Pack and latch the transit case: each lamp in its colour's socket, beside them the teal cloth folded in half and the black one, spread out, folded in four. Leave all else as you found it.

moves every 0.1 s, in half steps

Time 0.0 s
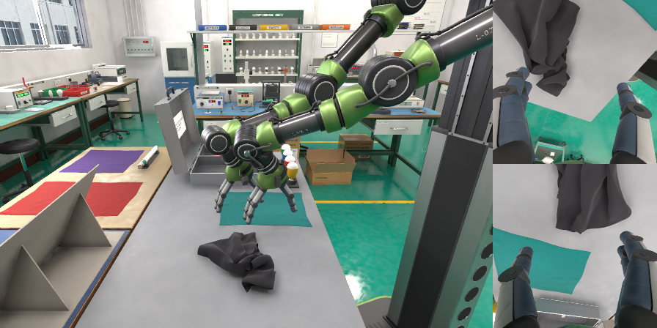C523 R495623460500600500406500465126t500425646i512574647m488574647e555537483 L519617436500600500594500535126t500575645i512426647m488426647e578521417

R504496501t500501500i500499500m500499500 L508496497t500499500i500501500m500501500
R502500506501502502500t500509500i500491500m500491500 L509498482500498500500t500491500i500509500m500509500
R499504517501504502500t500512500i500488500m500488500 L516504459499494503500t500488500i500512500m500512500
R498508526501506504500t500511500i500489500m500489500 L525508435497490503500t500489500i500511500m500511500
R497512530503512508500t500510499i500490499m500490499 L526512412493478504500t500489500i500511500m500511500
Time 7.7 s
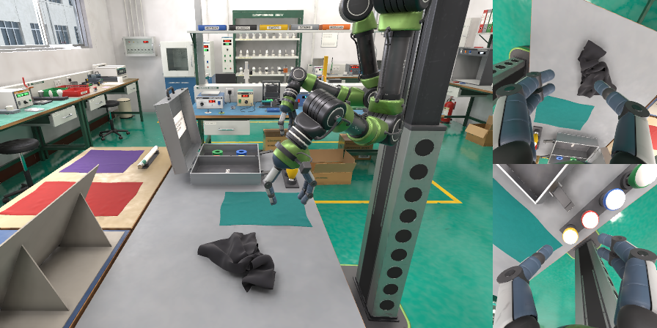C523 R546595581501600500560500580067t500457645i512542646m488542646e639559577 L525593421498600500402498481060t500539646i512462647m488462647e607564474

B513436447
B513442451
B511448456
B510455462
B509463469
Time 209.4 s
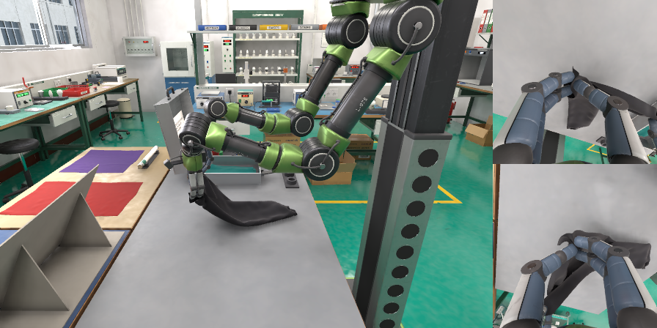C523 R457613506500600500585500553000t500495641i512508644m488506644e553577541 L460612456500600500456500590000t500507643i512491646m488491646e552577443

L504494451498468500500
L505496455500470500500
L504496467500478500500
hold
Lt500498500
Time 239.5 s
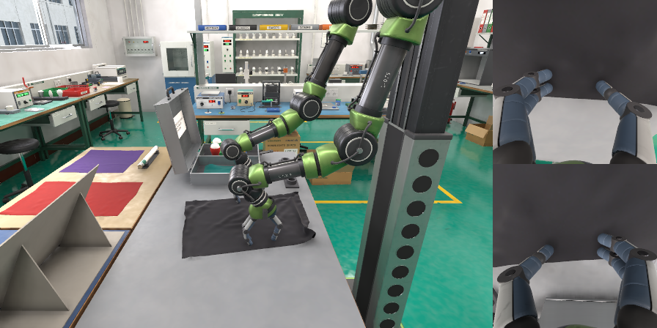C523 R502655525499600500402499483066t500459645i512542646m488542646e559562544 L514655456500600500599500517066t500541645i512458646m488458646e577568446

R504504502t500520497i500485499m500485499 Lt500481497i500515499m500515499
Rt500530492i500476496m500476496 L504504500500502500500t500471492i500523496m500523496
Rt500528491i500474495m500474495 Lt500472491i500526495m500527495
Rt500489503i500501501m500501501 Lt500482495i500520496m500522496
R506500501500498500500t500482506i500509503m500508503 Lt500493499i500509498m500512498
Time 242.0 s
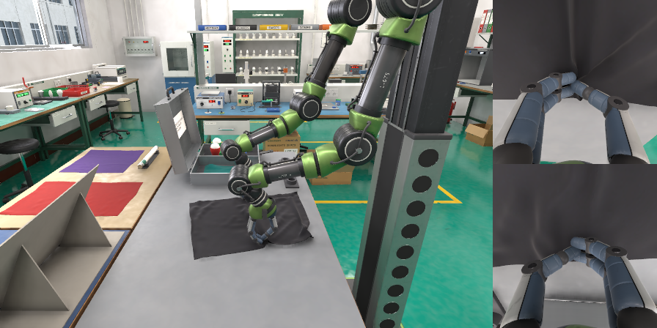C523 R502655525500600500402500479000t500499637i512503642m488503641e559562544 L514655456500600500599500513000t500503639i512493643m488493643e577568446

Rt500490508m500505505
Rt500493506i500502504m500503504
R502500500t500499503i500499502m500499502
Rt500502501i500497501m500498501
Rt500503501i500496501m500497501
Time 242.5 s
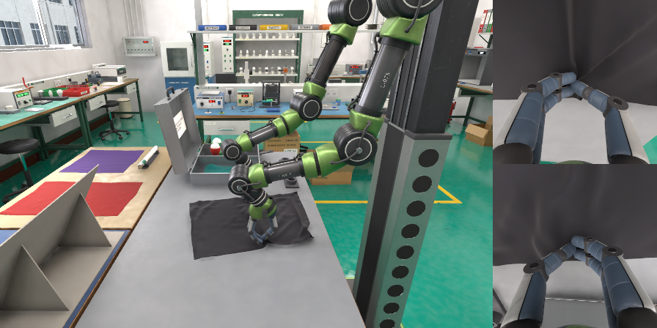C523 R502655525500600500402500479000t500493645i512504646m488505646e560562544 L514655456500600500599500513000t500503640i512493644m488493644e577567446

Rt500495500i500507500m500506500
R504500500t500485500i500518499m500517500
R504496500t500476499i500528498m500527499
R502488500t500468499i500533498m500533499
R502484500t500473498i500518500m500526498 Li500515493
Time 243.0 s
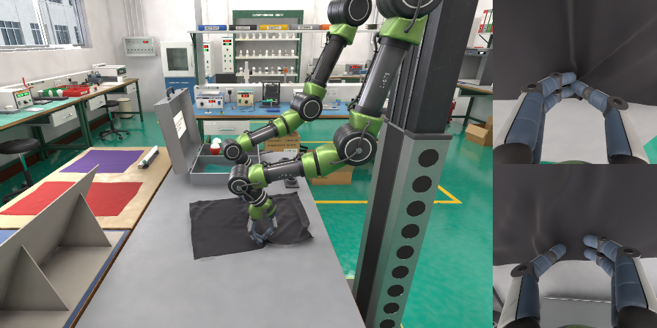C523 R502654525500600500402500479036t500473645i512526645m488526646e560562544 L514655456500600500599500513000t500503640i512493644m488493644e577568446

R502482500t500493500i500505501m500507500 Lm500516493
R502484502t500504501i500497501m500496501
Rt500509502i500496501m500492502
Lt500485491i500516492m500517492
hold
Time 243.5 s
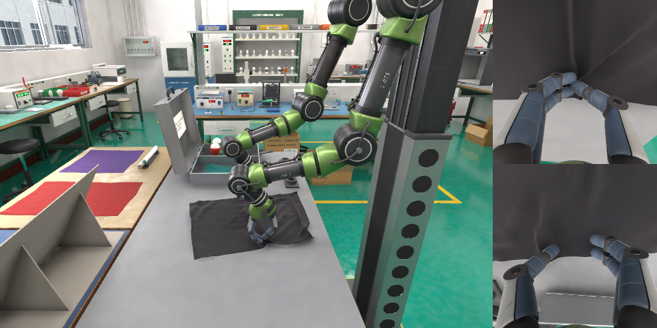C523 R502652525500600500402500479046t500468646i512531646m488531647e561563545 L514655456500600500599500513000t500503640i512494644m488493644e577568446

R502498500t500501500
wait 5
R502498500
hold
hold
hold
R503506494498504502500
R503510490498508502500
R503512490498508502500
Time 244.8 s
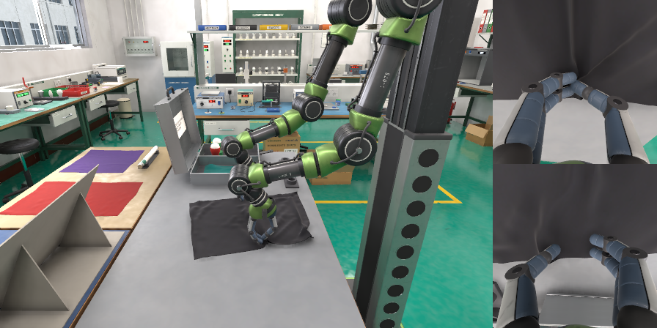C523 R502652524499600499402499481044t500469646i512530646m488530647e562563545 L514655456500600500599500513000t500503640i512494644m488493644e577568446

hold
R502510498500502500500
R502516500
R502514500502500498500
hold
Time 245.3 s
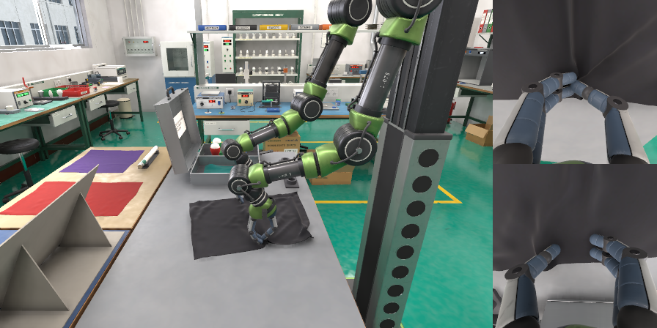C523 R502655524499600500401499483044t500469646i512530646m488530647e560562544 L514655456500600500599500513000t500503640i512494644m488493644e577568446

hold
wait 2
Rt500504499i500498500m500498500
Rt500512497i500491498m500491498
R504502500t500522493i500484496m500483496
R504502500500498500500t500528489i500477493m500476493
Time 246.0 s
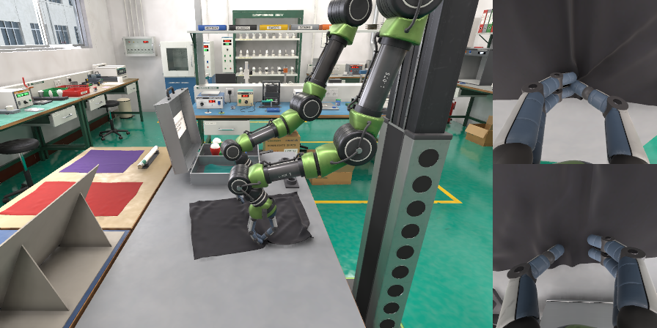C523 R502655523499600500401499483028t500479643i512523645m488525645e560562544 L514655456500600500599500513000t500503640i512494644m488493644e577568446

Rt500523490i500480494m500478493
Rt500514495i500485496m500485496
Rt500504501i500493500m500493500
Rt500501502i500496500m500495500
R502498502500498500500t500500502i500498501m500497500
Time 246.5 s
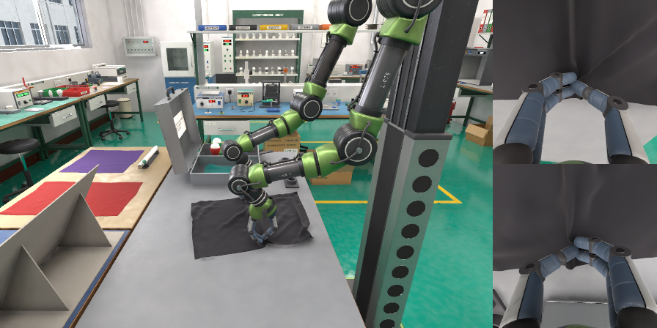C523 R502655523499600500402499482000t500496638i512508642m488508643e560562544 L514655456500600500599500513000t500503640i512494644m488493644e577568446

Rt500500502m500497500
Rt500500502m500498500
Rt500502500i500496499m500495499
Rt500511495i500488495m500488495
R502502500500498500500t500514492i500485493m500485493
Rt500515492m500485493
Ri500486494m500485493
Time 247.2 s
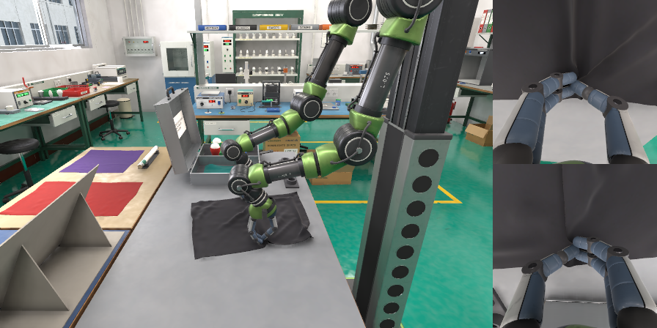C523 R502655523499600500402499481000t500498639i512506643m488506643e560562544 L514655456500600500599500513000t500503640i512494644m488493644e577568446

Rt500514492i500486494
Rm500485493
Ri500485493m500484492
Rt500515492
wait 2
R504476501496500515500 L506476499500496518500
R506448503490500531500 L508450499502492534500
R508420503487500544500t500514492i500486493m500485493 L510420499504488546500t500485492
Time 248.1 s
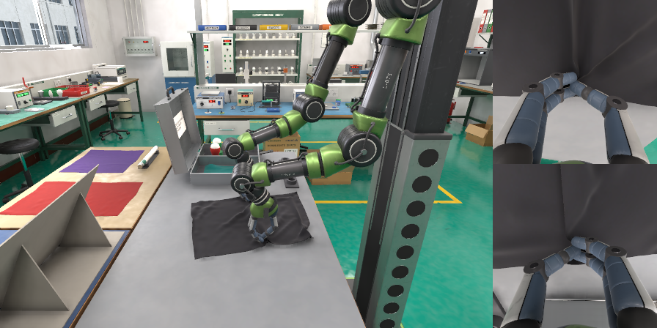C523 R502652523494600498402493480000t500500639i512504643m488503643e566564546 L514653456493600500599507514000t500502639i512494644m488497643e583569446

R513400505486500548500i500486493 L512400499504486546500
R513392505487500546500 L512390501505484542500
R511390507487500542500t500514492i500486493m500486493 L510390501504484536500i500516492m500514493
R515390510489498540500t500514492i500486493m500486493 L515390504508484531500
R526388515490498537500 L528390511509484527500
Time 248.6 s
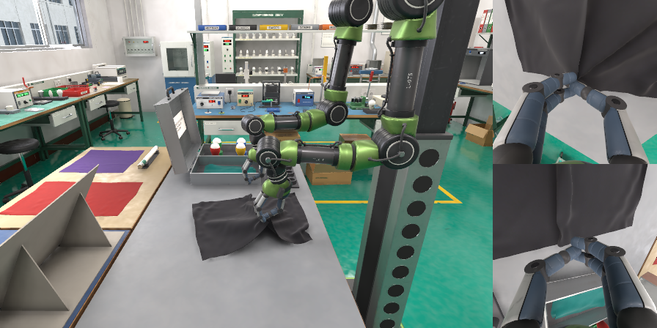C523 R504632524464593489409463482000t500501639i512503643m488502643e589569553 L515632456465594501591533525000t500501639i512494644m488497643e604569444

R545388523492496535500t500493506i500502503m500502503 L555388519513482523500t500485492i500517492
R568388532494496531500 L585386532516480518500
R587390540495494529500t500495505 L610390541520478512500m500514493
R598396546499492524500t500503499i500495498m500495498 L625396547523478503500t500485491i500516491
R598404546501492522500t500501500i500498499m500497499 L623404547524480497500i500517491m500515492
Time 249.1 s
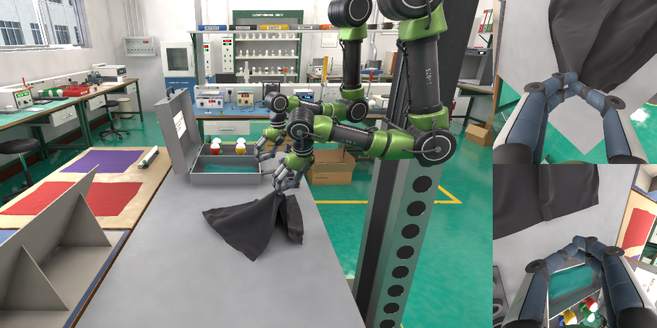C523 R516610530446582484420443481000t500496644i512505646m488505646e613567561 L531610462454589505582540541000t500500640i512495644m488497644e627564440

R571434534502494514500t500499500 L589434535519486494500t500484491
R538462517t500499501
hold
L500498502m500515492
Lt500484490
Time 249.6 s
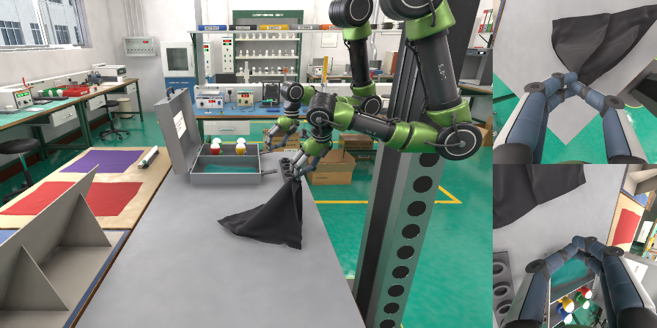C523 R525601534441579483424439479000t500496644i512505646m488504646e625564564 L542601467456589510580534549000t500500640i512495645m488497644e636560437

Ri500498500 Lm500516492
Li500518490
hold
hold
hold
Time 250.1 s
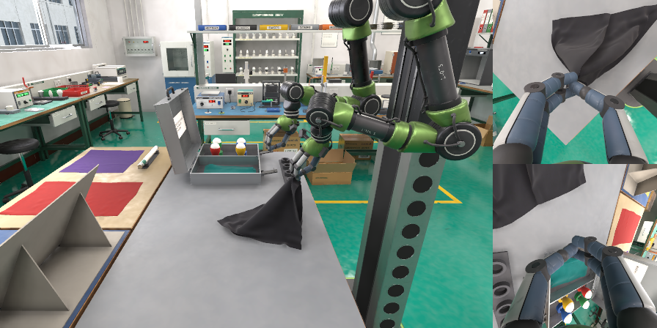C523 R525601534441579483424439479000t500496645i512504646m488504646e625564564 L542601467456589510580534549000t500500640i512495645m488498644e636560437

hold
hold
hold
hold
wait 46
R525544489500510486500 L475524491500496496500
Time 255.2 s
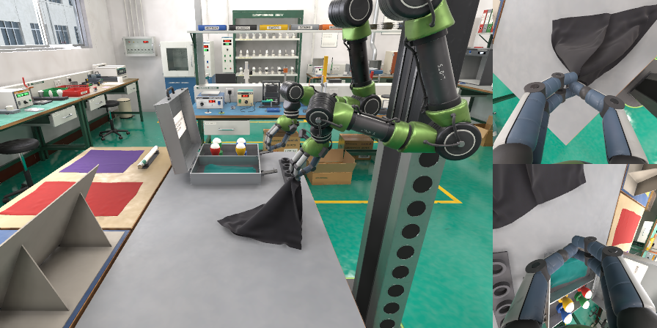C523 R525601534441579483424439479000t500496645i512504647m488504646e625564564 L542601467456589510580534549000t500500640i512495645m488498644e636560437

R552588480499520472500t500499500i500500499m500500499 L447550482499490494500
R573626471497530458500t500490501i500509500m500509500 L424572475499486490500
R579636470496534450500t500494501i500505500m500505500 L416578472497486488500
R579640468495536444500t500487501i500512501m500512501 L414580470494488487500
R577632470495536444500t500483500i500517500m500517500 L414580470494488485500
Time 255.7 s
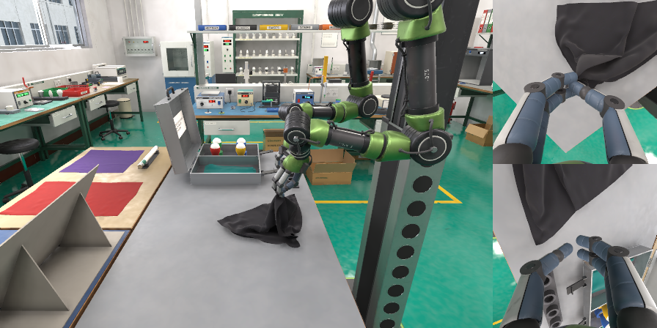C523 R539626529465593491407464498009t500486646i512513647m488512646e623565566 L527616462462593505578529555000t500500640i512495645m488498644e622566443

R556596477497526458500t500479500i500522500m500522500 L414580470494488483500
R533552488t500484500i500517500m500517500 L414578470494490481500
R513518494499506490500 L418576472493494479500
R506504499 L422574473493498479500
L426570475494502481500
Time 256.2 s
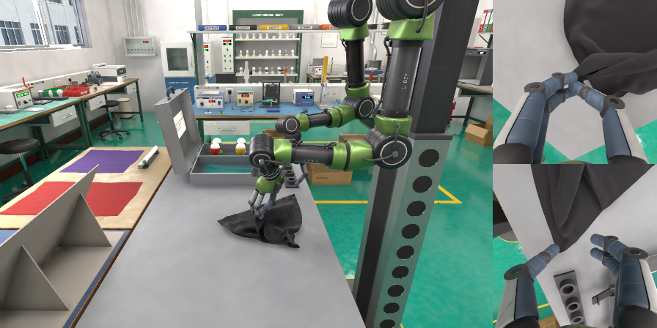C523 R545636527478597493403478507047t500467646i512532647m488531646e619566565 L510632456476597499579520558000t500500640i512495645m488498644e598569445

L431568476496506480500
L433566478497510478500
L433566478499510474500
L433564478501510472500
L437560478503510471500
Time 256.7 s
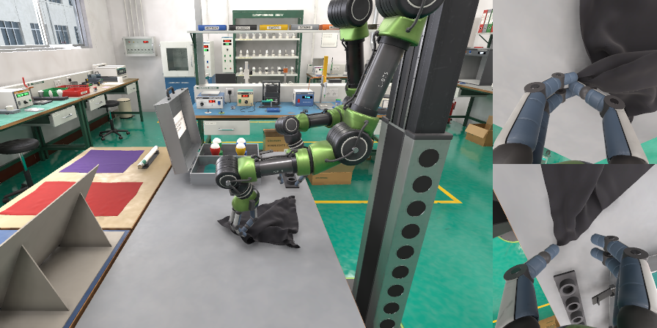C523 R545636527478597493403479507047t500467646i512532647m488532646e619566565 L496646451493600499585507553000t500500640i512495645m488498644e572566444

L456542485502508480500
hold
L496506497i500516492
hold
hold
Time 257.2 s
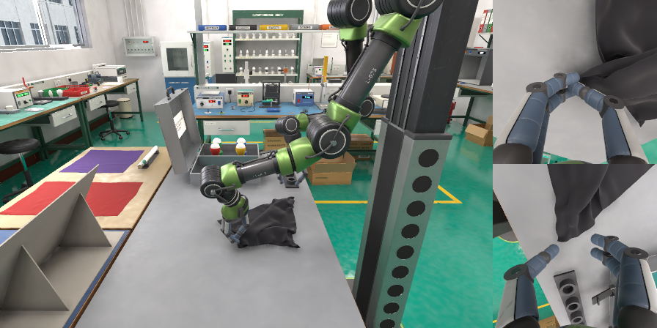C523 R545636527478597493403479507047t500467646i512532647m488532646e619566565 L492650450500600500586500550000t500499640i512498644m488499644e557561443

hold
Lm500516491
hold
Lt500489494i500512494m500512494
Lt500495498i500506497m500506497
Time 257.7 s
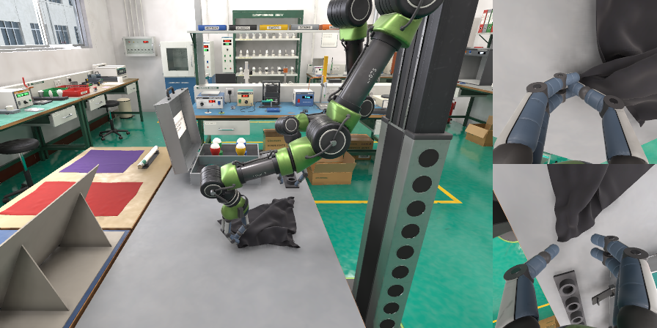C523 R545636527478597493403479507047t500467646i512532647m488532646e619566565 L492650450500600500586500550000t500499640i512498644m488499644e557561443

L507496505t500501500i500502499m500502499
L523486523500498502500t500506503i500497501m500497501
L542474543501498506500t500507503i500496501m500496501
L558466559501496510500i500497501m500497501
L565466569501496512500
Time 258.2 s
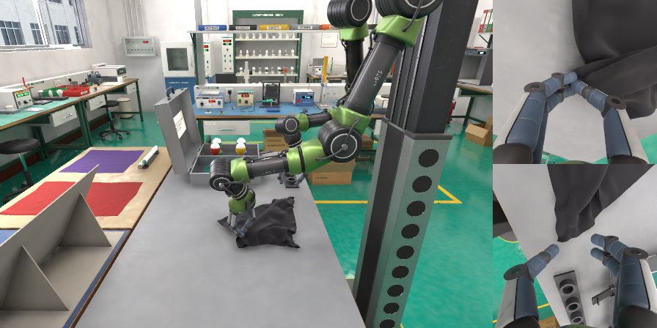C523 R545636527478597493403479507047t500467646i512532647m488532646e619566565 L498647456496600500586503552000t500505642i512494646m488495645e566565445

L565474571500492504500t500504502
R494498497500508500500 L565488573502490498500t500496499i500504499m500504499
R464494486497536494500 L561502573501486492500t500485492i500512494m500512494
R430488472495568489500 L561512573501484490500t500476485i500520489m500519489
R405484463494590485500 L561518573501482492500t500479486i500518490m500518490
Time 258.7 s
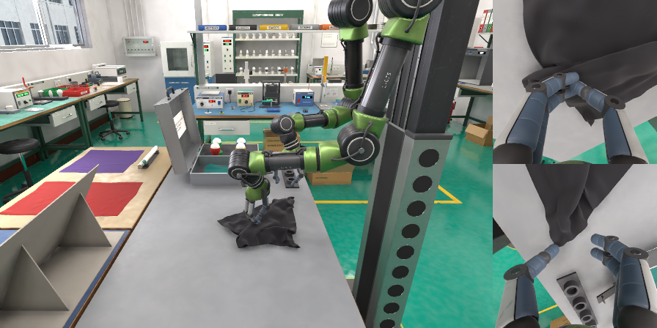C523 R538635524480598496406482529047t500467646i512532647m488532646e615567563 L511645471499600499581502559000t500500640i512498644m488498644e579568447

R396482458494600483500 L559520567501480496500t500484490i500514493m500514493
R394482459492604481500 L544514547t500496496i500504497m500504497
R396482456492604481500 L529496523t500507502i500495501m500495501
R400484454492606481500 L523452493502496502500t500523505i500481503m500480503
R401488450492606483500 L525416473502492504500t500514505i500488503m500488503
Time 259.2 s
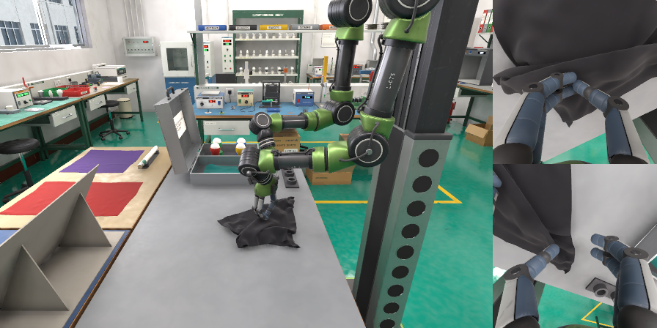C523 R517632516493600502447495585048t500467646i512532647m488532646e596569555 L518644477499600500576501565005t500511643i512490646m488489645e586569447

R407492445492606485500 L531412460502478502500t500518504i500483502m500484502
R410496438493606491500 L537434455500460498500t500513502i500487501m500488501
R415502432495606495500 L539462455500444496500i500490500m500490500
R419508427498606498500 L537482457500434498500t500503500i500497500m500497500
R422512421498606502500 L539496457500428500500t500503500i500497500m500497500
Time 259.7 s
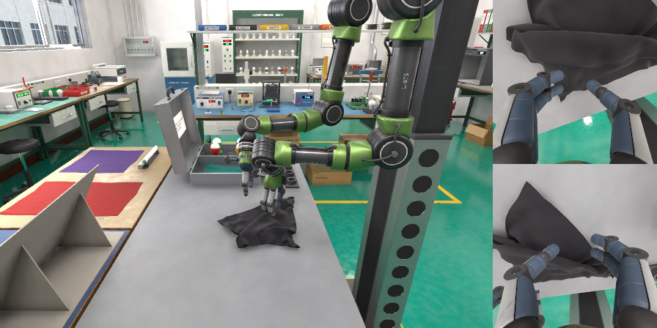C523 R499632503501600501518499598048t500467646i512532647m488532646e583569551 L525633469500600500552500585034t500526646i512475647m488475647e600569444

R425516416500606504500 L539502455500426500500m500497500
R427518412499606504500 L543506454500426500500m500497500
R435516415499598504500 L543506452500426500500i500498500
R454510437499570504500 L543508452500424500500t500501500
L541506455500424500500m500499500
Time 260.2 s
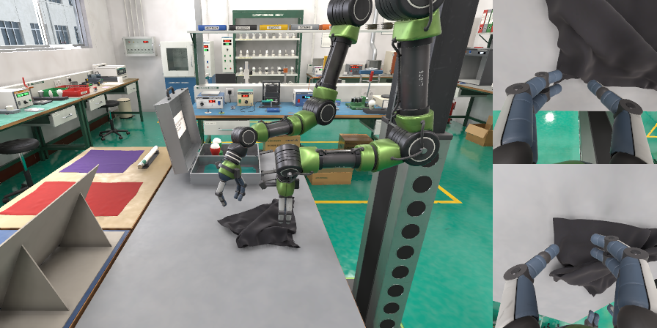C523 R486636487501600500574499567048t500467646i512532647m488532646e573566543 L533635459500600501502499600039t500528646i512473647m488473647e616567445

L541506455500424500500
L539506459498432502500
L531504472498452502500
R502500502500500502500
L507500495498490500500
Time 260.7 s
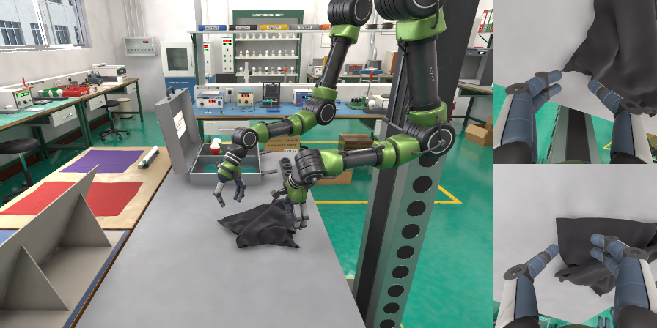C523 R485636487500600500576500565048t500467646i512532647m488532646e572566541 L539636453500600500466499594039t500529646i512472647m488472647e628563450

hold
hold
hold
hold
hold
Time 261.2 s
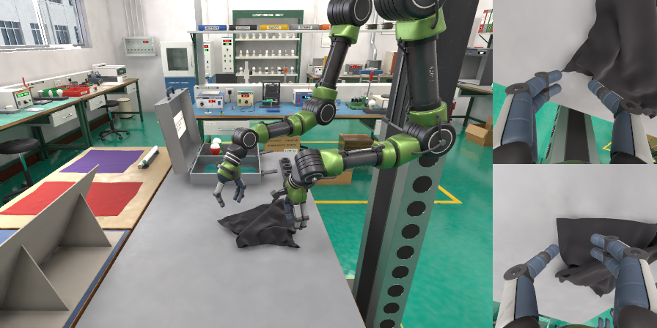C523 R485636487500600500576500565048t500467646i512532647m488532646e572566542 L539636453500600500465500594039t500529646i512472647m488472647e629563450

R504498503 L504498502
hold
hold
hold
L502498550500508500500t500495500i500505500m500505500
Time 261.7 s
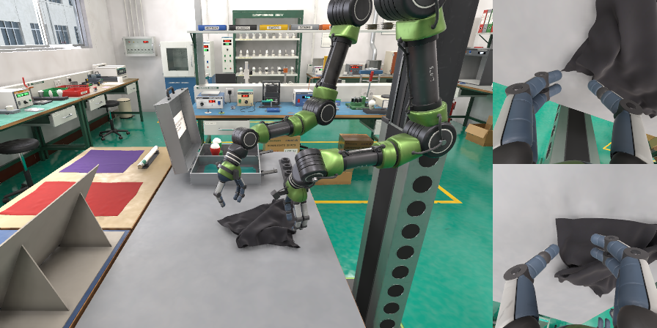C523 R486636487500600500576500565048t500467646i512532647m488532646e573566542 L539636453500600500465500594039t500529646i512473647m488472647e629563450

L502496598500514500500t500493498i500506499m500505499
L503494637500522500500t500497500i500504500m500503500
L502500647502522502500t500493498i500506498m500505498
L502528635502520502500t500487496i500510497m500511497
L502560613502518502500t500501500i500499500m500501500
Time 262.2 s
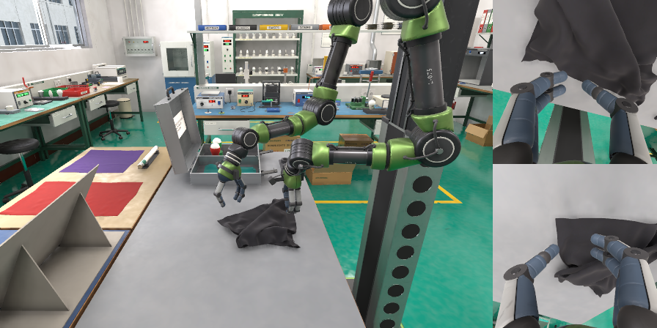C523 R486636487500600500576500565048t500467646i512532647m488532646e573566542 L539637478500600499478501598017t500516643i512482645m488482645e625564437

L503590574
L501602540t500508503i500494502
L502588516m500497501
L502564504
L502534500
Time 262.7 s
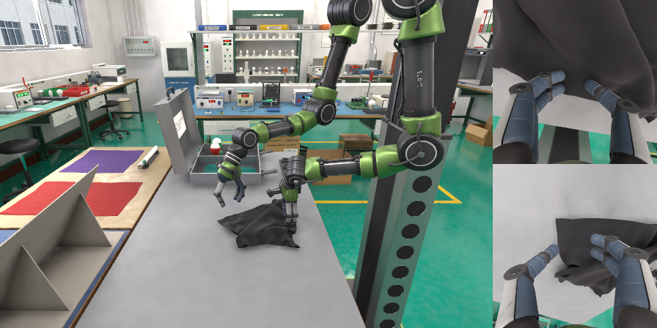C523 R486636487500600500576500565048t500467646i512532647m488532646e573566542 L539654485500600500482500598030t500524646i512477647m488477646e616567436

L502516500
hold
L502506500
hold
hold
L506504515t500501500
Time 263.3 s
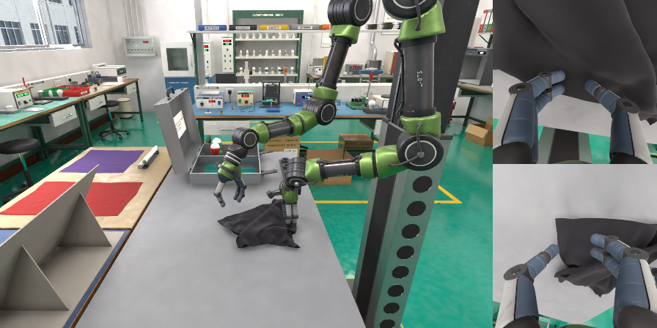C523 R486636487500600500576500565048t500467646i512532647m488532646e572566542 L539655485499600500482500598030t500524645i512477647m488477646e616567436

L512504533
L517504554
L522504566
L525504574t500497499i500502499m500505499
L526504577t500493498i500505498m500510498
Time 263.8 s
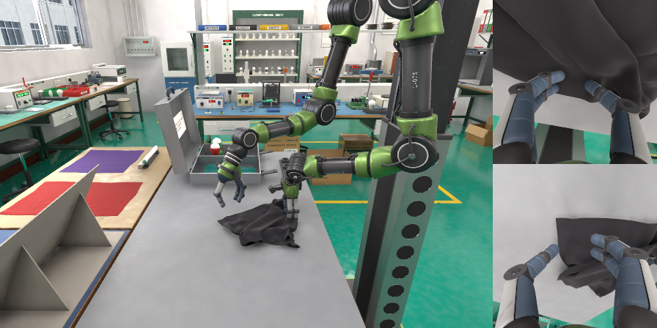C523 R486636487500600500576500565048t500467646i512532647m488532646e573566542 L541655495499600499482501598033t500523645i512477646m488468647e612567434

L526504577t500488496i500509497m500515497
L523498570t500487495i500510497m500517496
L516466544t500492497m500515497
L509432509502498500500t500497500i500503500m500508499
L499414458502486500500t500503502i500498501m500500501
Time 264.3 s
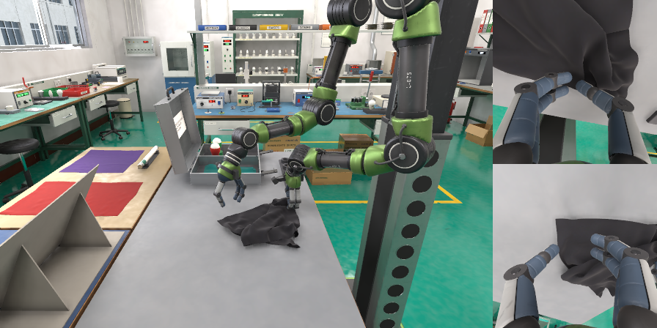C523 R485636487500600500576500565048t500467646i512532647m488532646e573566542 L544649504499600500482500598008t500511641i512487644m488484644e609568433

L492420414502474500500t500510503i500492502m500495502
L483442375502458500500t500515504i500488503m500491503
L478460352500450500500t500511503i500492502m500494502
L474474340498444500500t500510502i500492501m500493501
L474478336498442500500
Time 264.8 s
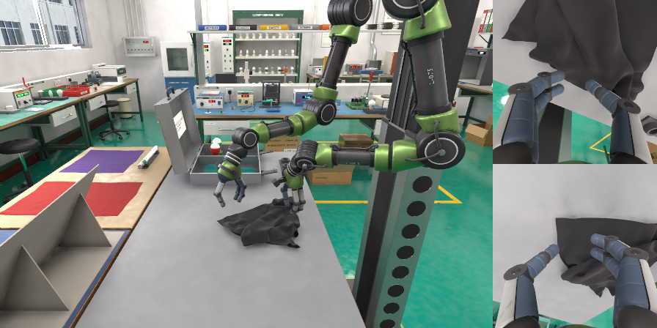C523 R486636487500600500576500565048t500467646i512532647m488532646e573566542 L540639479500600501453499588033t500526645i512476646m488475647e625564432

L474480334498440500500t500505500i500494500m500495500
L476482340498444500500t500503500
L484488383496458500500t500502500
L492494434i500499500
L499498474m500499500
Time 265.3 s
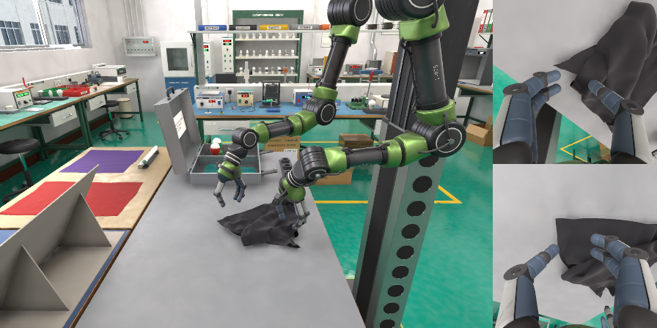C523 R486636487500600500576500565048t500467646i512532647m488532646e572566542 L536636454500600501429499571041t500530645i512471646m488472647e633562447

hold
hold
L502500500500500500500
hold
hold
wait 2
